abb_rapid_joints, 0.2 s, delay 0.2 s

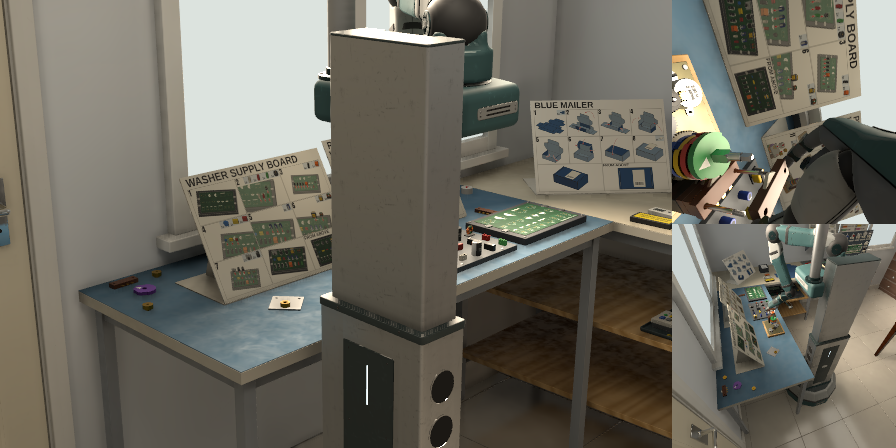R joints -58 78 125 -72 -49, 281 323 941, 57 5 -82, -8 100 1, 43, tips 15 8 125, 15 86 125, 6 45 63. Torso joints 942. Base. Camera -1331 -1189 1625, 65 70 -31, 73 -68 -1
MoveAbsJ [-57.8,77.7,125.2,-72.4,-48.8], vmax, fine, tool0;
g_MoveTo 42.7;
Set_thumb [15.3,7.9,124.7];
Set_index [15.5,86.3,125.4];
Set_middle [6.4,45.0,62.7];
Set_torso [941.5];
Set_base [0.0,0.0,0.0];

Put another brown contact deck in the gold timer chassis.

MoveAbsJ [-57.3,79.7,123.8,-73.5,-49.8], vmax, fine, tool0;
g_MoveTo 27.2;
Set_thumb [16.0,17.9,124.7];
Set_index [16.0,76.6,125.3];
Set_middle [6.3,45.0,62.6];
